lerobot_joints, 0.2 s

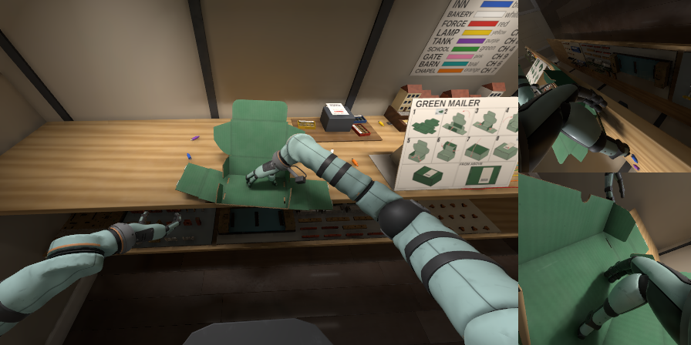R joints 60 30 -43 74 102 -78 -32, 560 -41 862, 15 3 -99, 0 100 3, 78, tips 10 -7 104, 17 84 104, 2 83 105. L joints 2 64 -16 135 49 -47 -54, 430 258 892, 88 17 -44, -1 94 34, 65, tips 13 -1 105, 17 -78 105, 4 -78 105. Torso joints 237. Base. Head -3 39. Camera 145 -4 1363, 69 -4 -73, -5 -100 1
{"right_j1.pos": 60.4, "right_j2.pos": 29.9, "right_j3.pos": -42.7, "right_j4.pos": 74.4, "right_j5.pos": 102.1, "right_j6.pos": -78.2, "right_j7.pos": -31.5, "right_grip.pos": 97, "right_thumb_x.pos": 10.4, "right_thumb_y.pos": -7.3, "right_thumb_z.pos": 103.6, "right_index_x.pos": 16.5, "right_index_y.pos": 84.4, "right_index_z.pos": 104.5, "right_middle_x.pos": 2.4, "right_middle_y.pos": 83.2, "right_middle_z.pos": 104.7, "left_j1.pos": 2.0, "left_j2.pos": 64.4, "left_j3.pos": -16.0, "left_j4.pos": 135.2, "left_j5.pos": 48.7, "left_j6.pos": -47.1, "left_j7.pos": -53.7, "left_grip.pos": 80, "left_thumb_x.pos": 12.6, "left_thumb_y.pos": -0.5, "left_thumb_z.pos": 104.9, "left_index_x.pos": 17.5, "left_index_y.pos": -77.7, "left_index_z.pos": 105.4, "left_middle_x.pos": 3.8, "left_middle_y.pos": -77.8, "left_middle_z.pos": 105.1, "t1.pos": 237.4, "forward.pos": 0.0, "left.pos": 0.0, "turn_left.pos": 0.0, "pan.pos": -3.0, "tilt.pos": 38.9}

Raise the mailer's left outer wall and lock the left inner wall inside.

{"right_j1.pos": 60.4, "right_j2.pos": 29.3, "right_j3.pos": -43.3, "right_j4.pos": 73.3, "right_j5.pos": 101.9, "right_j6.pos": -78.6, "right_j7.pos": -31.9, "right_grip.pos": 76, "right_thumb_x.pos": 12.5, "right_thumb_y.pos": 3.7, "right_thumb_z.pos": 106.6, "right_index_x.pos": 17.5, "right_index_y.pos": 76.4, "right_index_z.pos": 106.5, "right_middle_x.pos": 4.0, "right_middle_y.pos": 79.8, "right_middle_z.pos": 105.0, "left_j1.pos": 2.3, "left_j2.pos": 64.5, "left_j3.pos": -16.1, "left_j4.pos": 135.1, "left_j5.pos": 48.9, "left_j6.pos": -47.1, "left_j7.pos": -53.7, "left_grip.pos": 80, "left_thumb_x.pos": 12.6, "left_thumb_y.pos": -0.5, "left_thumb_z.pos": 104.9, "left_index_x.pos": 17.5, "left_index_y.pos": -77.9, "left_index_z.pos": 105.4, "left_middle_x.pos": 3.8, "left_middle_y.pos": -77.1, "left_middle_z.pos": 105.1, "t1.pos": 236.8, "forward.pos": 0.1, "left.pos": 0.1, "turn_left.pos": 0.0, "pan.pos": -2.9, "tilt.pos": 38.9}
